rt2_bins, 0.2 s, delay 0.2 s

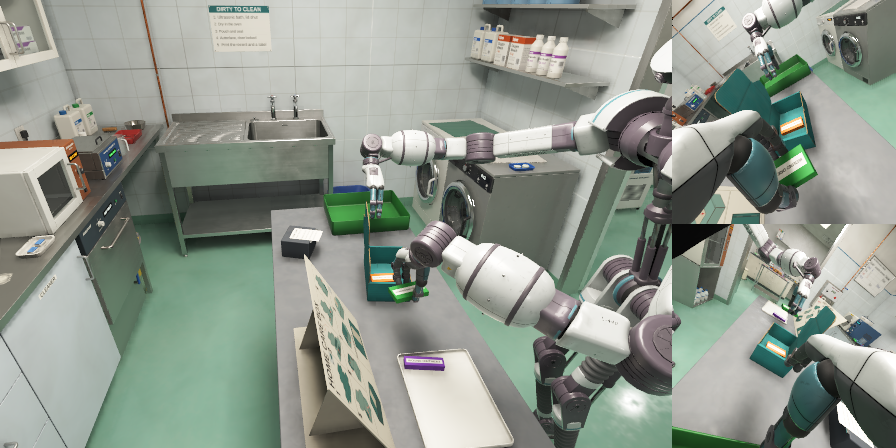R 782 -299 147, -1 15 -99, -5 99 15, 119, tips 22 -14 152, 30 129 154, 6 130 155. L 686 191 149, -1 0 -100, -39 92 0, 51, tips 21 -21 153, 30 -93 154, 6 -93 155. Base. Camera 823 1062 843, 7 -87 -50, -100 -9 1

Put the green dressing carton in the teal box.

0 128 128 128 128 128 128 0 128 128 128 128 128 128 128 128 128 138 88 127 126 128 117 177 128 128 128 128 128 128 128 128 128 128 128 128
